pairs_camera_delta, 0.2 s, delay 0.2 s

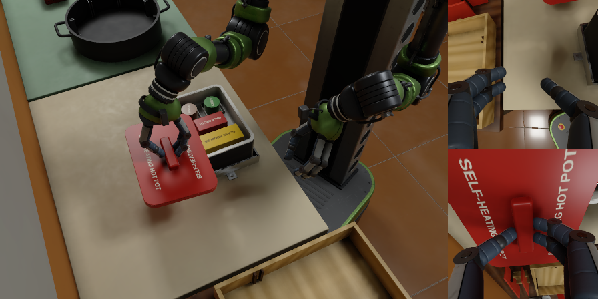R -131 2 999, 7 77 63, 94 -27 23, 19, tips 0 -16 143, 12 20 145, -12 19 146. L 161 30 962, -50 78 36, -30 -55 78, 47, tips 0 32 145, 12 -31 146, -12 -31 147. Base. Camera 947, 0 -62 -79

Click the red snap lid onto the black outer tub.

R: position x=+69 y=-93 z=+73 rotation rx=+0.6 ry=-2.0 rz=-3.1 grip=-14 thumb thumb_x=+0 thumb_y=+12 thumb_z=-4 index index_x=+0 index_y=-10 index_z=-3 middle middle_x=+0 middle_y=-11 middle_z=-3 | L: position x=+0 y=+0 z=+0 rotation rx=+0.0 ry=+0.0 rz=+0.0 grip=-1 thumb thumb_x=+0 thumb_y=+0 thumb_z=+0 middle middle_x=+0 middle_y=+0 middle_z=+0 | base forward=+0 left=+0 turn_left=+0.0
